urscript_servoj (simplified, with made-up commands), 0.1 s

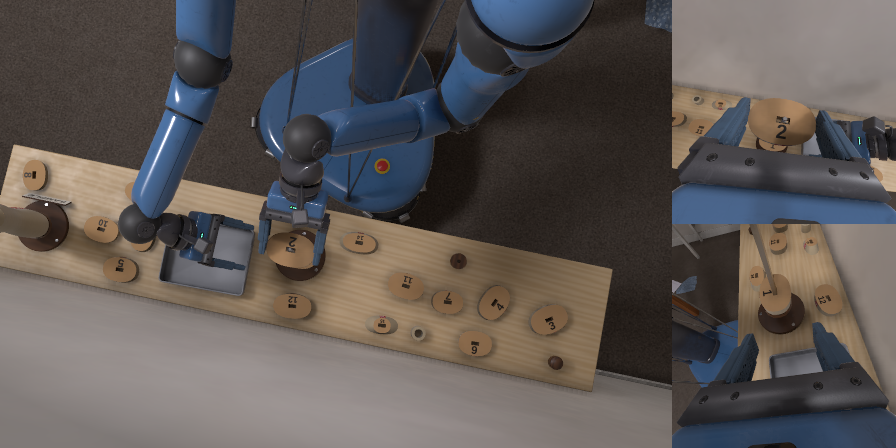R joints -8 23 59 48 -94 75, 498 8 118, -27 71 -65, 94 35 0, 74. L joints -38 -9 133 139 92 45, 450 113 308, 72 27 -64, 35 -94 0, 86. Torso joints 743. Base. Camera 447 206 1389, -7 -5 -100, -54 84 0
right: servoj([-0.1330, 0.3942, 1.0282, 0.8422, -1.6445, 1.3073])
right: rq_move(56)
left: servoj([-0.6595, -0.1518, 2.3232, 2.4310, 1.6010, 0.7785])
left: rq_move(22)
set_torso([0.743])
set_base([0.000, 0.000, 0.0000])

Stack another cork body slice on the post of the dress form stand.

right: servoj([-0.1329, 0.3952, 1.0262, 0.8422, -1.6441, 1.3068])
left: servoj([-0.6603, -0.1883, 2.2612, 2.4309, 1.5260, 0.8434])
left: rq_move(68)
set_base([0.000, 0.000, -0.0003])
